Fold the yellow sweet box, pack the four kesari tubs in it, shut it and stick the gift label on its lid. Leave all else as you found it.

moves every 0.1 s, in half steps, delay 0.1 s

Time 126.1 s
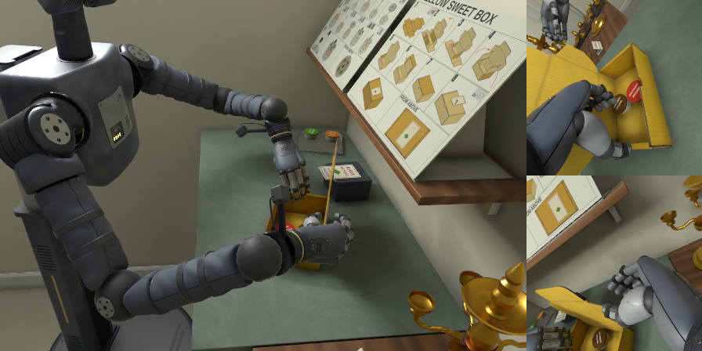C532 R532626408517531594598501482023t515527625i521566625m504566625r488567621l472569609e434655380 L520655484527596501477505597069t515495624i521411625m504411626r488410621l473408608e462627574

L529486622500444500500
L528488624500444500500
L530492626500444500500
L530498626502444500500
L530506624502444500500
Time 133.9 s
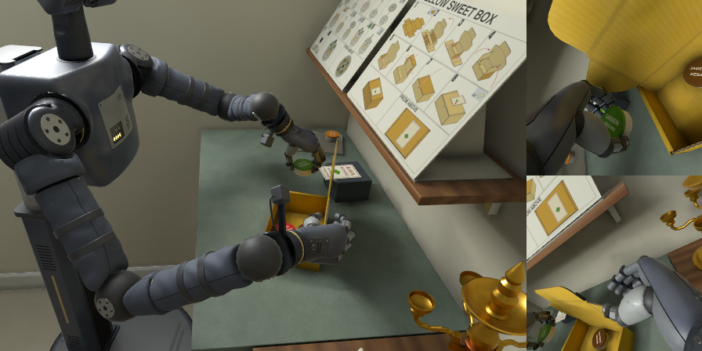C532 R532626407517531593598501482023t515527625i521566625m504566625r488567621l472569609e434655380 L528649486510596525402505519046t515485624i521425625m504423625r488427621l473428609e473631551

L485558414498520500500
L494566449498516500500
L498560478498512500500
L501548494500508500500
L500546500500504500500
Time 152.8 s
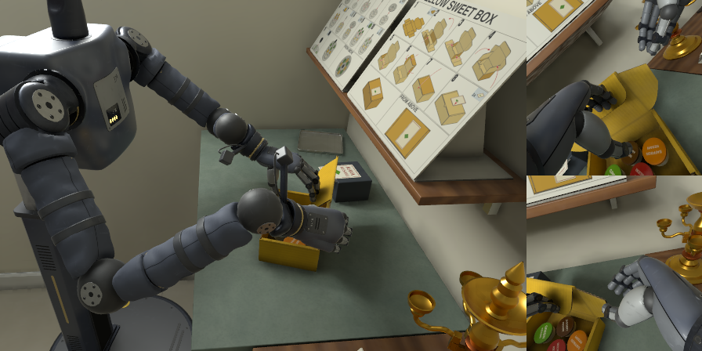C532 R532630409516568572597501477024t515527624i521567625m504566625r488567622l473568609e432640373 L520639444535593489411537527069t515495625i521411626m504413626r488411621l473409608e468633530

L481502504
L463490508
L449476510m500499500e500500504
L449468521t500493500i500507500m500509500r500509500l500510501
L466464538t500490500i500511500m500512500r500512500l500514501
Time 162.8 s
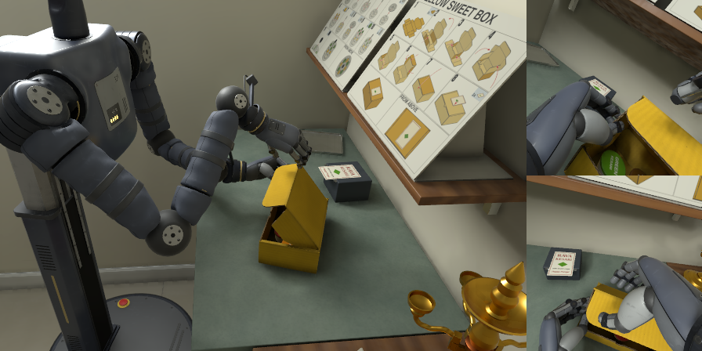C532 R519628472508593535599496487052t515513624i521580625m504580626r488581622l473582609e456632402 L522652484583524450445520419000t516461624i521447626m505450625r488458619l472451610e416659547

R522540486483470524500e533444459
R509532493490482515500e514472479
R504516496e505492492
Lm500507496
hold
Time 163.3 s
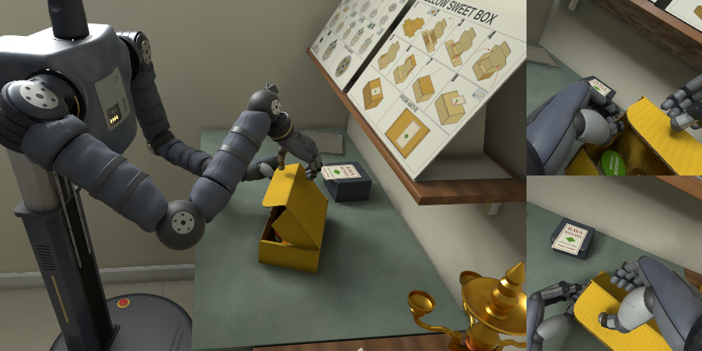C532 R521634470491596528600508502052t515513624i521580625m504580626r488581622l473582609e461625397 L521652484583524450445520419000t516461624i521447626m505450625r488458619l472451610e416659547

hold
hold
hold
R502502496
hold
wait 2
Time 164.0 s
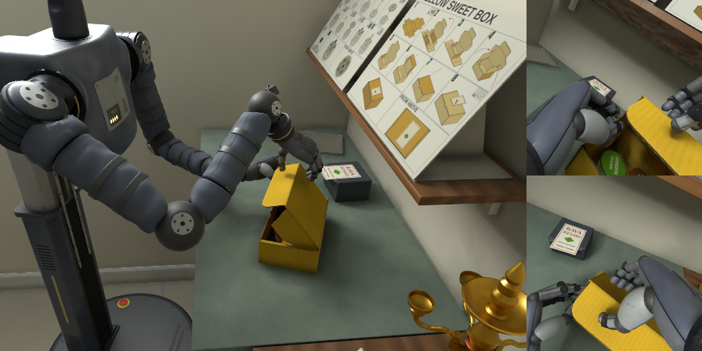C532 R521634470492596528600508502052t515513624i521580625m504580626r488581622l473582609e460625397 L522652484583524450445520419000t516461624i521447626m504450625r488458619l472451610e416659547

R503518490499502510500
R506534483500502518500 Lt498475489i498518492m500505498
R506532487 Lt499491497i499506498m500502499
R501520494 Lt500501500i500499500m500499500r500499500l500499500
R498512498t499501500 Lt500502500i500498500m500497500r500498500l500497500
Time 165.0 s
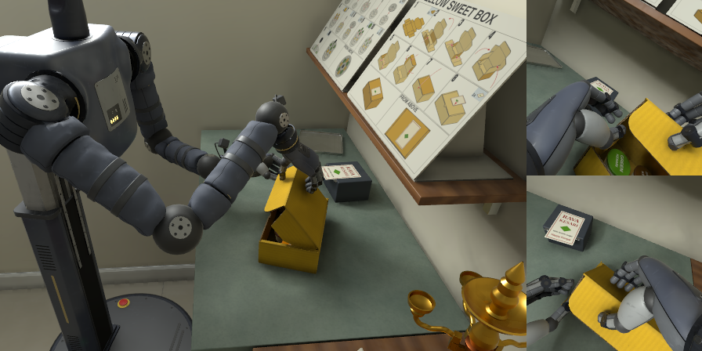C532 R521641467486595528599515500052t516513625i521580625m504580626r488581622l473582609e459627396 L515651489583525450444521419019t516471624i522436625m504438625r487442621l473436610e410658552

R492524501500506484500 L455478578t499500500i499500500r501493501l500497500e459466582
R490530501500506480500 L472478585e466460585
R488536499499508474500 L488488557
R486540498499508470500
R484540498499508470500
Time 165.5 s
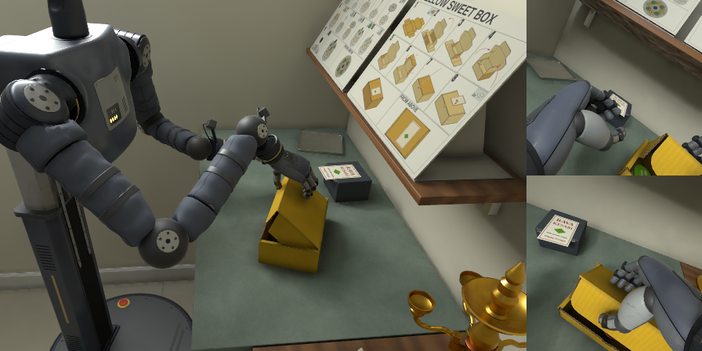C532 R519648468508596527600493494054t514511625i521580625m504581626r488581622l473582609e451635392 L508647505582525449444521420020t515471624i521435626m504436625r488435621l473433610e403651568

R486538498499508470500t499503499
R488536499499508472500t499504499m500499499
R490532499499508476500
R494520499t499505500m500498500
R498510498500502496500t500504500i500499500m499500500l500498500
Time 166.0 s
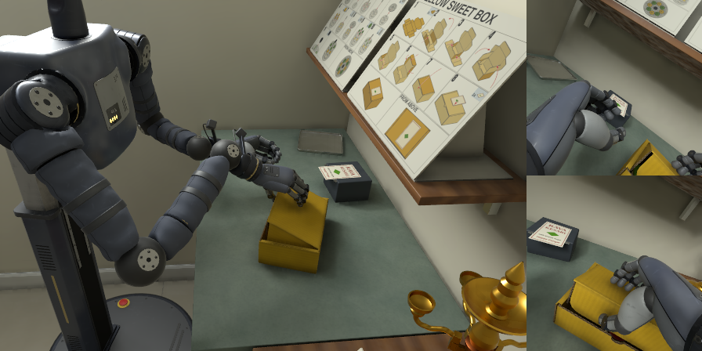C532 R517655468531592525595471488055t514511624i521580625m504582625r488582622l473582609e441642390 L508647505583525450444521419020t515471624i521435626m504436625r488435621l473433610e403651568

Rt501507500i500497500m500498500l500495500
Rt501509500i500496500 L502500500
R502506498500500502500t500506500i500498500m500498500l500498500 L504500500502500500500t500504500i500496500m500495500r500496500l500496500
R500506498500498504500t500501500i500501500m500499500r500499500l500502500 L514506502516498500500
R496506498501496508500t500498500i500502500l500503500 L524512503532496500500
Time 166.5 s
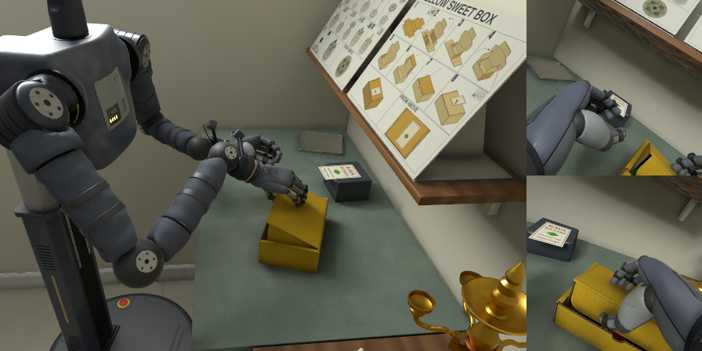C532 R516655467531592525595471489052t515513624i521578625m505583625r488582622l473578609e441642390 L509647505583527451445525420026t515474624i521433625m504432625r488432621l473430610e404651568

R494508497501496508500t500497500i500503500m500501500r500501500l500504500 L530514503538496498500
R494510497501498508500t499500500i500502500m500499500r500499500l500502500 L530516503540496498500
R492510499501498508500t499499500i500503500m499500500r500501500l500502500e503496494 L528516503540496500500e532500498
R490512499t499496500i500505500m499503500r500503500l500505500e503496494 L528514501540496500500e534500498
R488512501499500506500t500491500i500511500m499508500r499509500l500509499e498500498 L528514501540496498500e531500493
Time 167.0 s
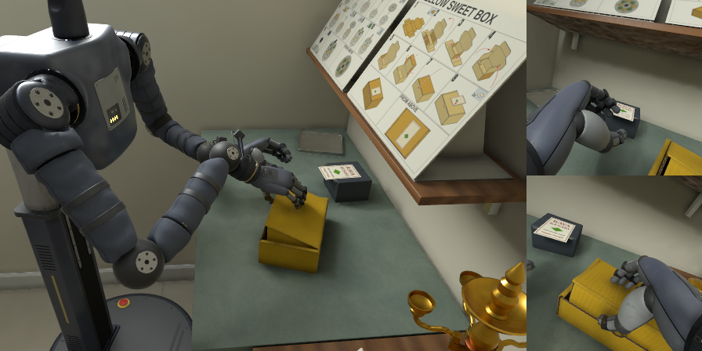C532 R515656467525593526597476492061t515509624i521582625m505587625r488587622l473584609e441642388 L517652506585542468448553433028t515475624i521432626m504431625r488431621l473430610e412652566

R488514501499500508500t500497500i500506500m499504500r499504500l500506500 L528516501540496498500e527500491
R490516501501498508500t501493500i500508500m499509500r499509499l500506499 L528516503540494498500e527500491
R492520499501498508500r499506499l500504499 L530518503540494500500
R492520499501498508500t500493500i500507500m499509500r499509499l500507497 L530518501540496500500
R492518499m499506500 L528516501538496498500
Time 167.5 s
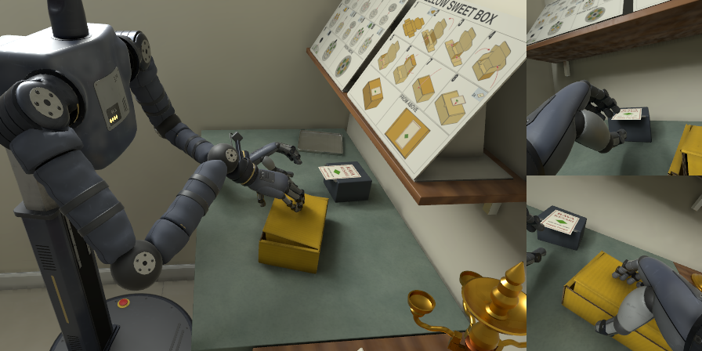C532 R511660467520594526598481493083t515499624i521594626m504600625r487599621l473595607e440642388 L525657508586549490452575456028t515475624i521432626m504431625r488431621l473430610e420652564

R494518499501500506500r500503500 L528516501538496498500
R498516500501500508500r500497501 L528518501538496500500
R500512500501498508500m499499501 L526516501534496500500
R502504500501498508500m499498501r500494501 L524514501530496499500
R500488500m500497501r501494501 L522512502528498501500e523496496
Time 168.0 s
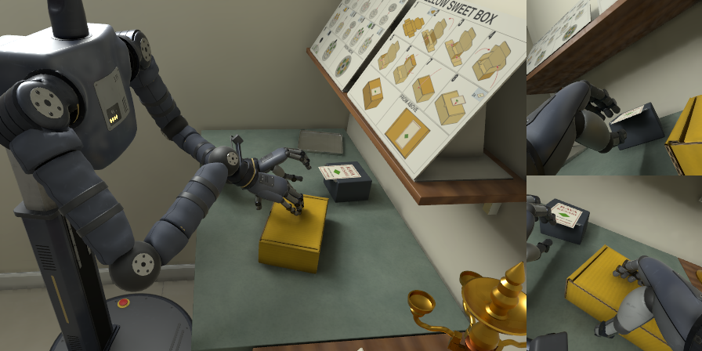C532 R511662467516595527599485494088t515496624i521597626m504603625r487602621l473598606e440642387 L532661509587548510454587482028t515475624i521432626m504431625r488431621l473430610e426652560

R500472500500500504500m500496501r501493501 L518510502524498501500e520494498
R500474500m500496500r500497501 L510506501514498500500
Rm500496500r500501500
hold
hold
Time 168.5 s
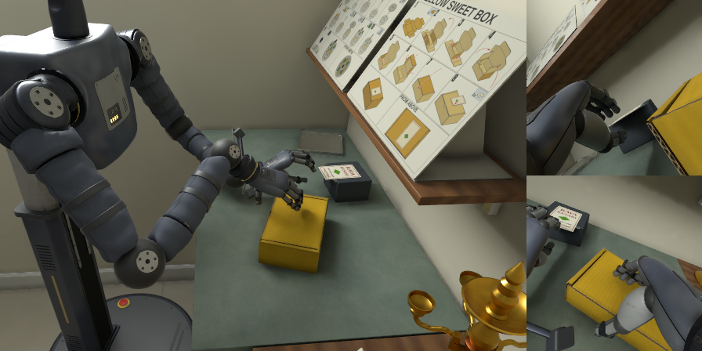C532 R510658467515595527599487494085t515496624i521597626m504597626r488597622l473598606e442641388 L535662509587547517454588491028t515475624i521432626m504431625r488431621l473430610e428651560

hold
hold
R500498502
R500498502
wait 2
L532496506499500510500
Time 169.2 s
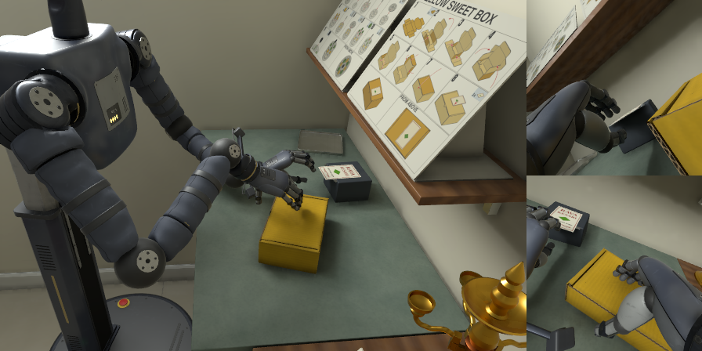C532 R511658468514595527599487494085t515496624i521597626m504597626r488597622l473598606e442641388 L535662509587547516454588491028t515475624i521432626m504431625r488431621l473430610e428651560

L559492511496500520500
L561492511
L544498507499500506500t500495500i500505500m500503500r500504500l500504500
L524500505i500506500m500504500r500505500l500505500
Lt500495500i500506500m500504500r500505500l500505500
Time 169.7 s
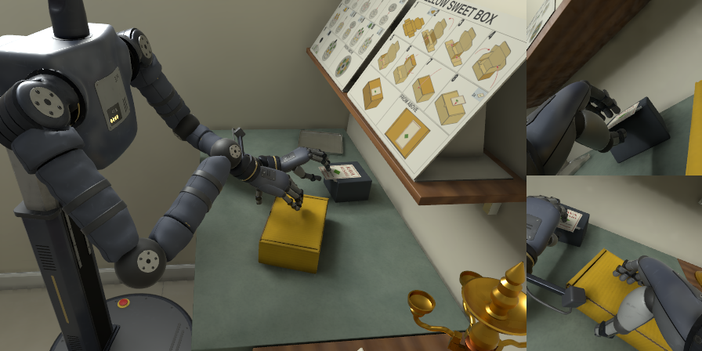C532 R511658468514595527599487494085t515496624i521597626m504597626r488597622l473598606e442641388 L547661511582555516446583490022t515471624i521435626m504434625r488434622l473433610e436650557

Lt500496500i500506500m500504500r500505500l500506499
Lt500496500i500506500m500504500r500505500l500506499
Lt500496500i500506500m500504500r500505500l500506500
Lt500496500i500506499m500504500r500505500l500504500
Lt500496500i500506499m500504500r500505500l500505500
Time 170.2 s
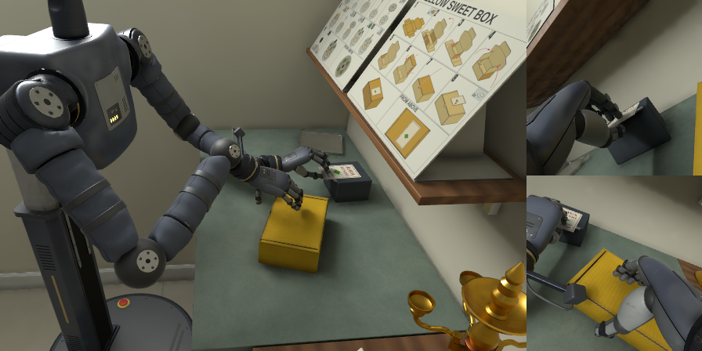C532 R511658468514595527599487494085t515496624i521597626m504597626r488597622l473598606e442641388 L547661511582555516446583490008t515465624i521444626m504440625r488442622l473441609e436650557

Lt500496500i500505500m500504500r500505500l500505500
Lt500495500m500504500r500505500l500505500
Lt500494500i500499500m500504501
Lt500498499m500504500
Lt500499499m500505500
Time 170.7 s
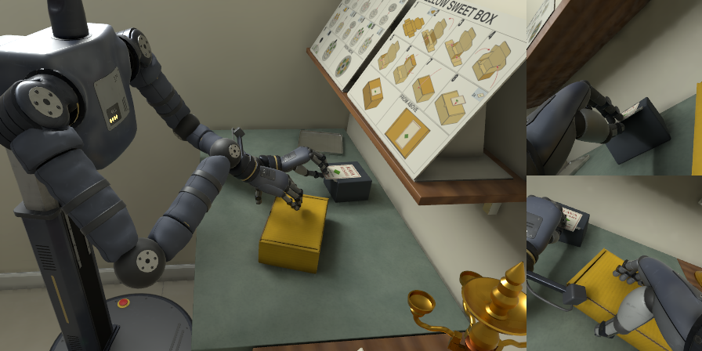C532 R510658468515595527599487494085t515496624i521597626m504597626r488597622l473598606e442641388 L547661511582555516446583490002t515462625i521446626m504446626r488448622l473447609e435650558

Lt501484494i499512496m500503498r500505500l500503500
Lt503469487i499518493m500505496r500504500
Lt504466485i499518493m500507496r501504498
R502498496t500504500i500497500m500497500r500496500l500497502 L500502500i498518492m501507496r501507496
R512488481504498498500t500512500i500489500m500489500r500488500l500490504 L498502500500502500500i497519491r501508496
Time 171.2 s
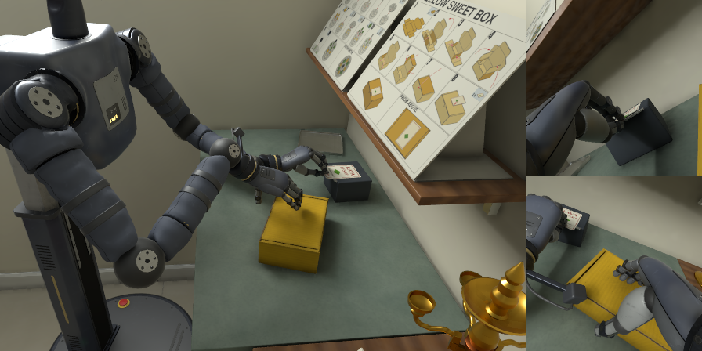C532 R510657467515595527599487494084t515497624i521596626m504596626r488597622l473597606e442641388 L547660511582555516446584490000t515459624i520448626m504447625r487449622l473450609e436650558

R525478460509498495500t500512500i500489500m500489500r500488500 L492498499500500498500t504470485i499520490m501508496r501507496
R538476432511498491500t500511500i500489500m500488500r500488500l500491502 L486490498500500496500t504469484i499521490r502508496
R549478407513496489500t500511500i500489500m500488500r500488500l500489500 L478482496501500494500t505468483
R557482390517494490500t500510500i500489500m500488500r500488500l500490499e469466414 L473470493501500492500t505467482i499522489r502507497e493498511
R561488386517494488500t500510500i500488500m500488500r500489500l500490499e469462418 L476456495501500492500
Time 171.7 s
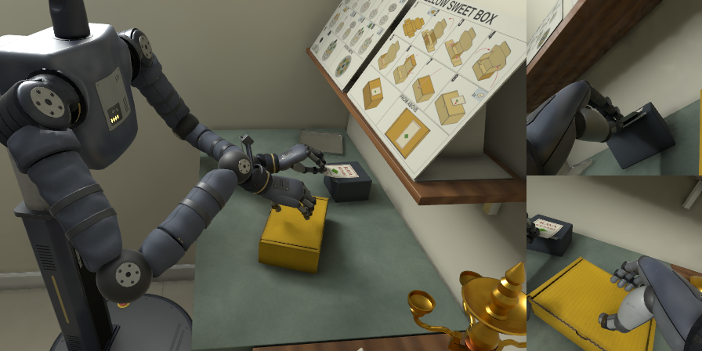C532 R522652448520590538598480496046t515516625i521577626m504577626r488576622l473579609e437635371 L543656511585550516450586491000t515456623i521448626m505447625r488454620l473450609e434650559

R557494400515496490500t500509500i500494500m500494500r500495500l500495500 L482440496501500494500i498524487m500509495r500501500
R547498421513496491500t500503500i500495500m500496500r500497500l500495500 L484426498501498494500
R534496443509498493500t500503500i500498500 L486420498
R523496460505498494500t501503499i500496499m500498499 L488424499e513488510
R510498479t500502500i500500499m500500499 L494452499t505470484m501511494r500501500
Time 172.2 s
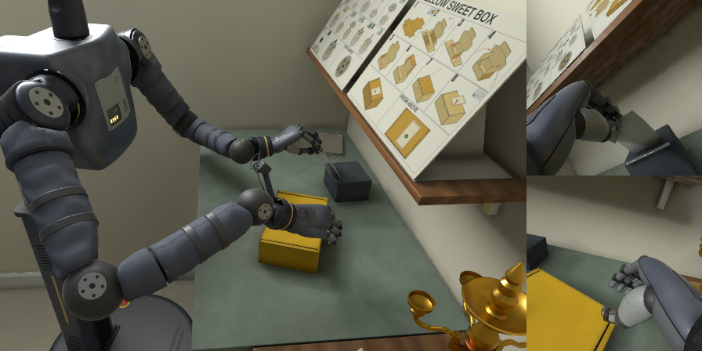C532 R533650428525584547596473497030t515524624i521569625m504569626r488570622l473572609e432628360 L539637510587547517454588491000t515456623i521447626m504446625r488455620l473450609e435648562

Ri500501500
hold
hold
hold
hold
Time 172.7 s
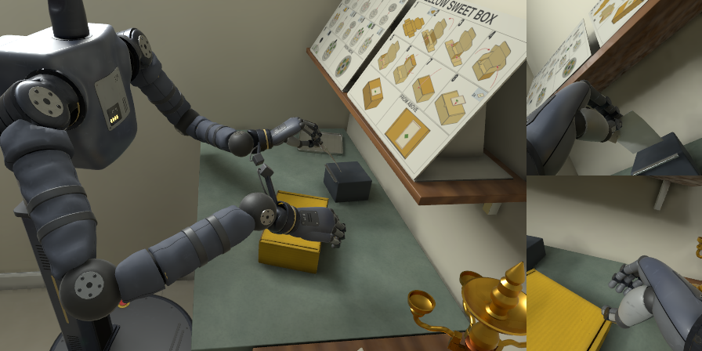C532 R534650427525584547596473497030t515525625i521570625m504570625r488570622l473572609e432628360 L539635510587547517454588491000t515456623i521447626m504446625r488456620l473450609e435647563

R498500500502500500500 L500498500
R498500502
hold
hold
hold
L478496463500510500500
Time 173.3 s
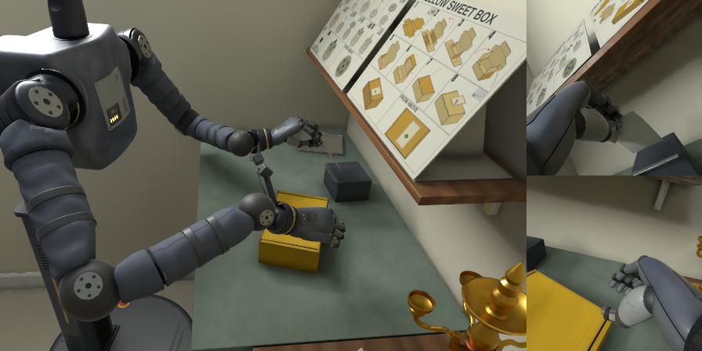C532 R534650428525584548596473497030t515525625i521570625m504570625r488570622l473572609e432628360 L539635510587547517454588491000t515456623i521447626m504446625r488456620l473450609e435647563

L456494425500518500500t505471484i498525487
L448496404500520500500e497518470
L453498396500522500500e504516464
L460498393500522500500e507516458
L462500393500522500500e505514452
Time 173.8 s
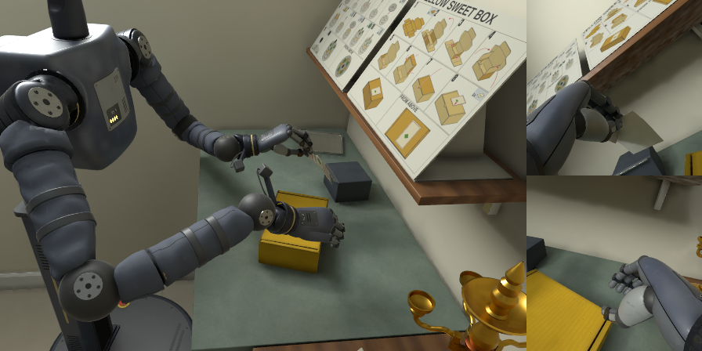C532 R533650428525584548596473497030t515525625i521570625m504570625r488570622l473572609e432628360 L528634487588547502453588499000t515456623i521448626m504446625r488456620l473450609e435652554

L461508395500522500500e505514452
L461514397500522500500e503512454
L466516406498522500500e503510458
R500500500 L473516420498518500500e502508464
L480516443500514500500
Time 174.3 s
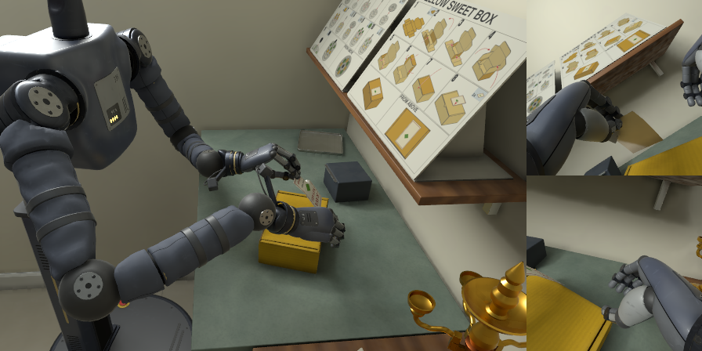C532 R534650428525584548596473497030t515525625i521570625m504570625r488570622l473572609e432628360 L518637459587547485454588508000t515456623i521448626m504446625r488456620l473450609e436655542

L488516462500510500500
L494510481t505471485i497526486
hold
R500500500
hold
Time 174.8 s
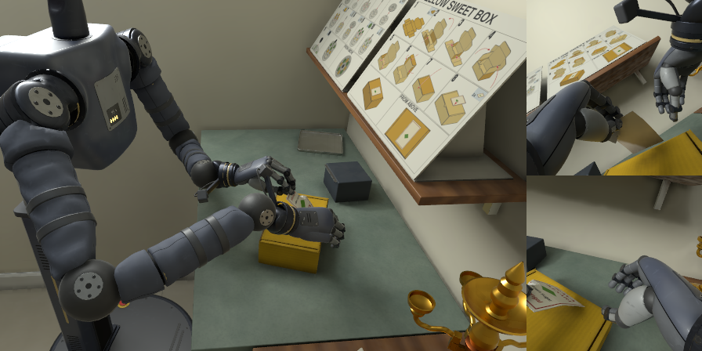C532 R534650428525584548596473497030t515525625i521570625m504570625r488570622l473572609e432628360 L516640452586547480455588511000t515456623i522448626m504446625r488456620l473450609e436655539

hold
hold
hold
L500500502
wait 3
L498518498494494501500
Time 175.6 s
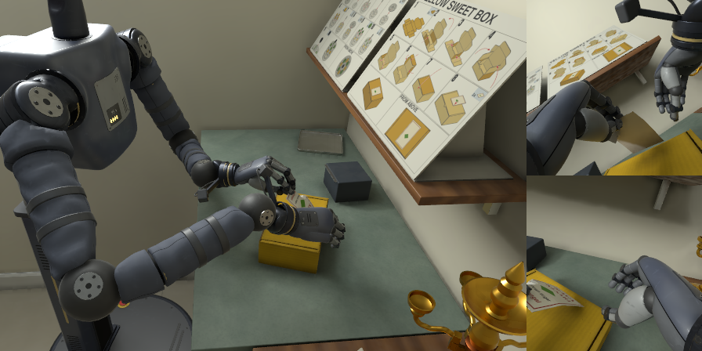C532 R534651428525584548596473497030t515525625i521570625m504570625r488570622l473572609e432628360 L516640452586547480455588511000t515456623i522448626m504446625r488456620l473450609e436655540

L496536498488490503500
L490540501483492504500
L483538506483496504500
L479540508486498502500t505472485i497527485
L477542508486500502500
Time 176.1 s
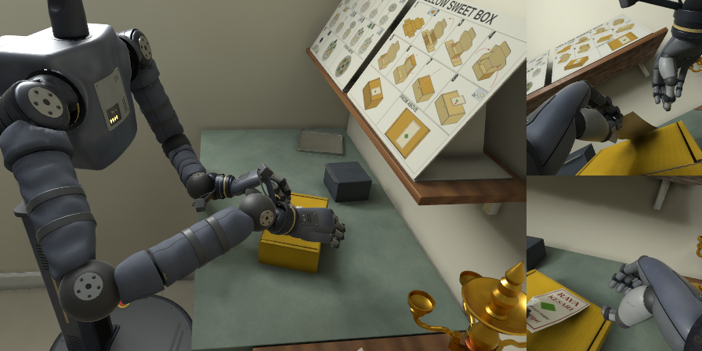C532 R534651428525584548596473497030t515525625i521570625m504570625r488570622l473572609e432628360 L512650453586546478452587496000t515456623i521448626m504446625r488456620l473450609e429658537

L481540506488500503500
L485536504492500501500e491502507
L490534501
L498534502t504479490i498520490m501511495
L506526505t502492497i499507497m500505498
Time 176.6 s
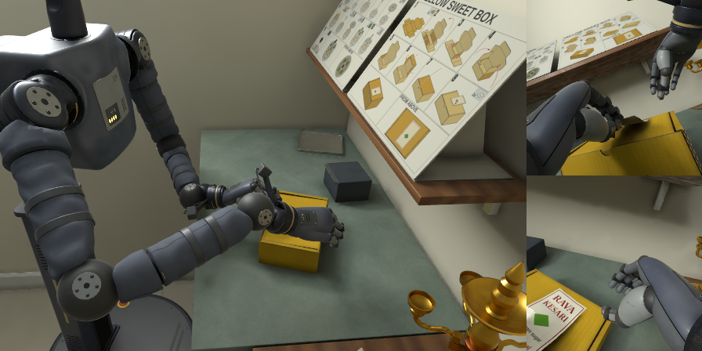C532 R533650428525584548596473497030t515525625i521570625m504570625r488570622l473572609e432628360 L508656453586544475452587490000t514456623i521449625m504441626r488456620l473450609e426659539

L511516505t501501500i500499500m500502499r500499500l500499500
L511508505t501502500i500497500m500501499r500498500l500497500
L508500503t501499499i500499500m500502499r500499500l500499500
L504494502t501499499i500498500m500500499r500498500l500498500
L504492500t501505499i500491500m500495499r499490501l499492500
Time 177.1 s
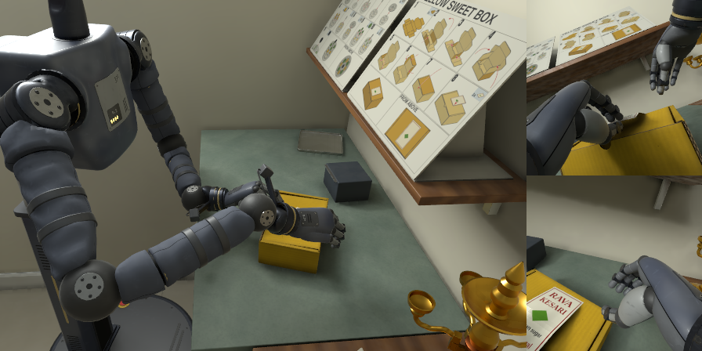C532 R534651428525584548596473497030t515525625i521570625m504570625r488570622l473572609e432628360 L509658454585546475451587490001t514460624i521446626m504441626r488454620l473448609e426659539

Lt501510500i500486500m500493499r499485501l499486500
L502498500t501512501i500491500m500496500r500490500l500489500
Lt501510501i500498500r500491501l500493500
Lt501506501m500501501
Ll500499500
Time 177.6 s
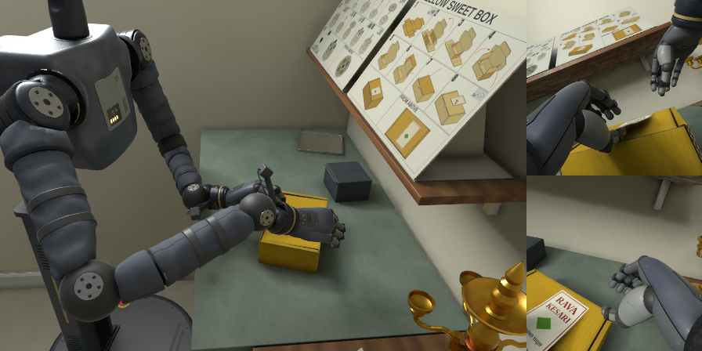C532 R534651428525584548596473497030t515525625i521570625m504570625r488570622l473572609e432628360 L510657454585546475451587490022t515473624i521436626m504436625r487437622l472434609e426659539

Lm500501500
hold
R501498510 Lt500499501
R502494534 Lt500499500
R502492557 L500500500t499498500
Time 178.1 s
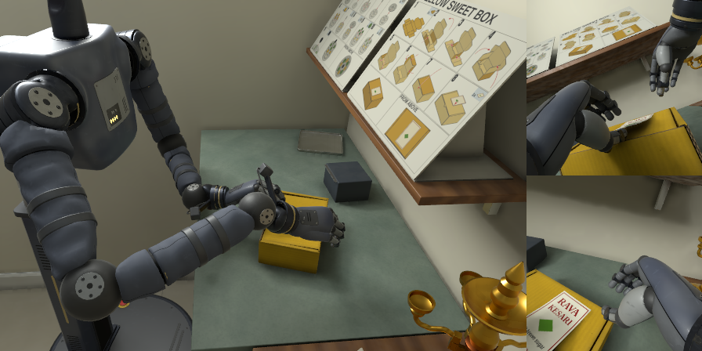C532 R534650431525584548596473497030t515525625i521570625m504570625r488570622l473572609e433629362 L510657454585546475451586491021t516473625i521436626m504437625r487436622l472434609e426659539

R500498570 Lt499498500
R498508572 Lt499498500
R495522564 Lt500498500
R495532544
R498534522
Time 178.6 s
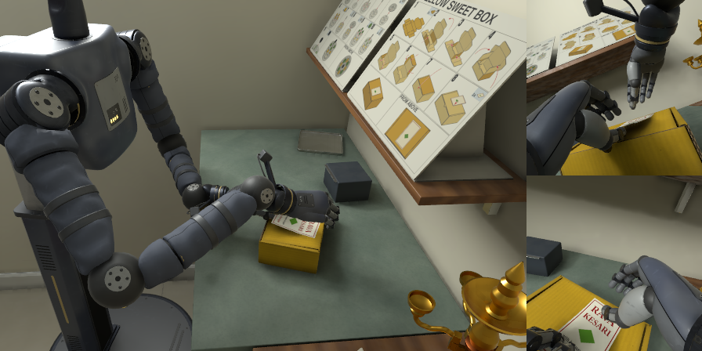C532 R533654447525584548596473497030t515525625i521570625m504570625r488570622l473572609e437636373 L510657454585546475451586490019t515470625i521436626m504437625r487436622l472434609e426659539

R499534506 Lt500499500
R500530498e494504499
R500520498
R500512498 Lt500500499
hold
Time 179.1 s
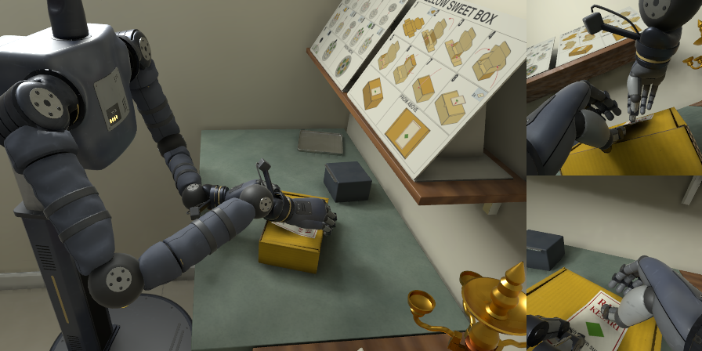C532 R533659448525584548596473497028t517526624i521570625m504570625r488570622l473572609e436637374 L510657454585546475451587490018t515469624i521436626m504437625r487436622l472434609e426659539

Rt498498500
hold
Rt497497500 L498498502
L494496501
Rt496497501 L485492504
L473492507
Rt494498501 L459494507504502500500t500499500
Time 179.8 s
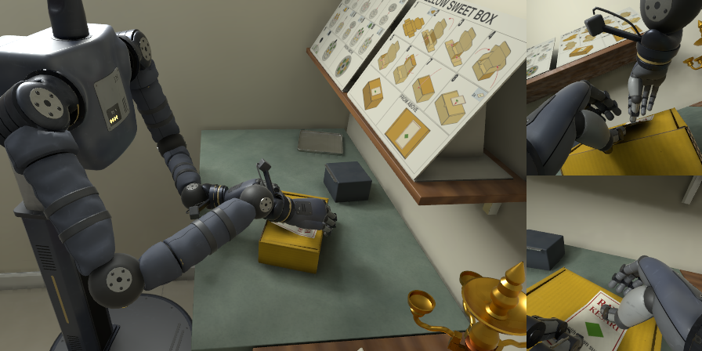C532 R533659448525584549596473497030t518524624i521570625m504570625r488570622l473572609e436637374 L508656455585546475451587490018t515470624i521436626m504437625r487436622l472434609e425659540

R500510500 L447496508514504498500
R502506498t493498500 L445510502525506495500t500500501
R508494497 L445538492527508495500
R517488494t493497500 L457558485521506496500e489500507
R525490493 L483566490512502497500
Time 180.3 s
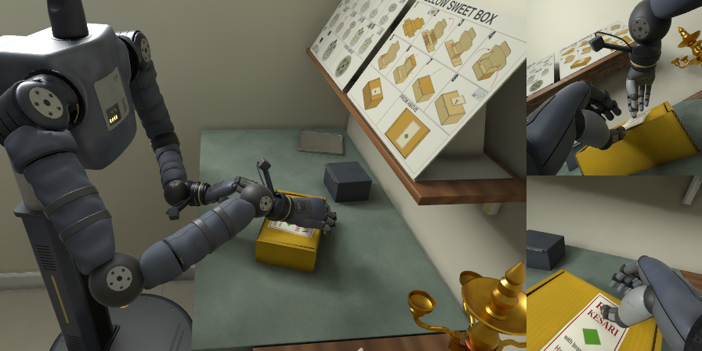C532 R534658448525584548596473497031t513523625i521570625m504570625r488570622l473572609e438637374 L494661455586547479453588508018t515470625i521436626m504437625r487436622l472434609e418659545

R525498495t502501500 L509558495
R514510498t504502500 L525544495
R504516498 L527526495
R498514500t502501500 L521510496
R496512502 L512504497
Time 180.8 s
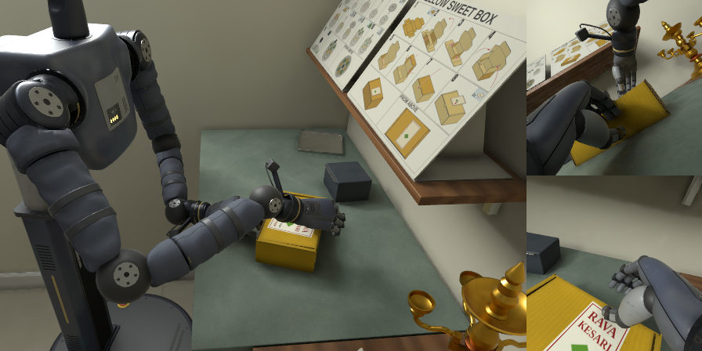C532 R538659447525584548596473497028t515526624i521570625m504570625r488570622l473572609e439636375 L497672453586547480455589511017t515470625i521438625m504437625r487436622l472434609e421659542

R490510503t499497500
R481510506t499495500
R471508507t499493501 Li500497501m500499501
R465508508t498492501 Lm500498501
R461508508t498491502
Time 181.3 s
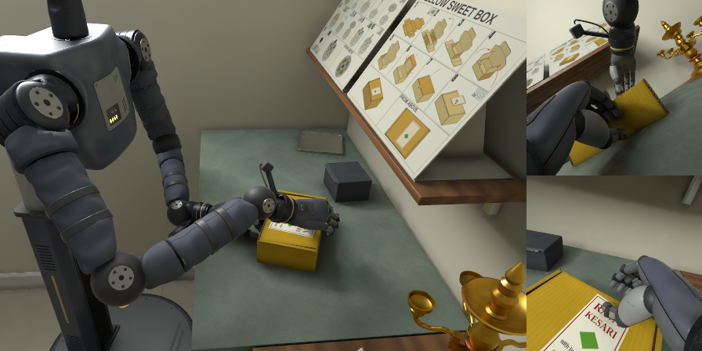C532 R533659448526584548596473497026t517529623i521570625m504570625r488570622l473572609e435638374 L497673453586546480455589511017t515470625i521438625m504438625r487436622l472434609e421659542

R459508509t497491501
R457508509t497490501 Li500496501
R454510511t497490501 Lm500498501
R453510511e471510491
R455510509t497491502 Li500496501
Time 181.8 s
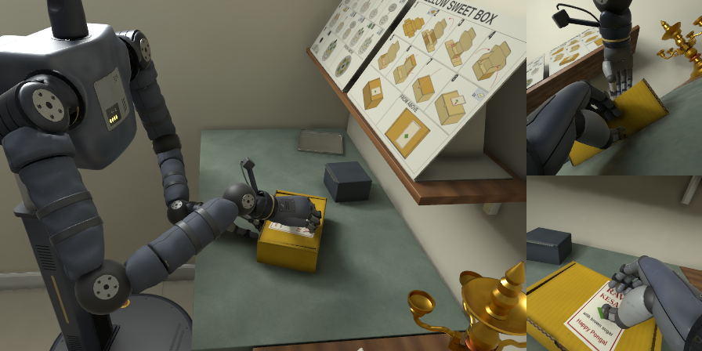C532 R522659451526584548596472497028t516526624i521570625m504570625r488570622l473572609e428642372 L497673453586547480455588511017t515470625i521438625m504437625r487436622l472434609e422659542

R461510508t496491502 Li500495501
R471510507t496491501 Lm500497501
R485510504t496490501 L506500501
R494512501t496490501
Rt496489501 Li501495501
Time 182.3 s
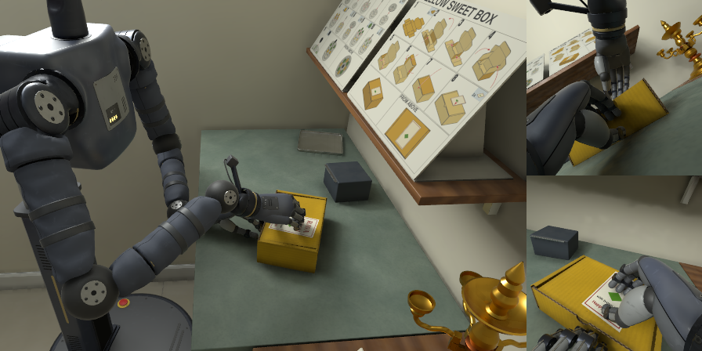C532 R515659452526584548596472497028t516526624i521570625m504570625r488570622l473572609e425643372 L497673453586547480455588511017t515470625i521438625m504437625r487436622l472434609e421659542

hold
Rt496488501
hold
R496510504 Li500494501
R493510509t496487501
R491510511
R491512507
R494506503t497488501 L500500502
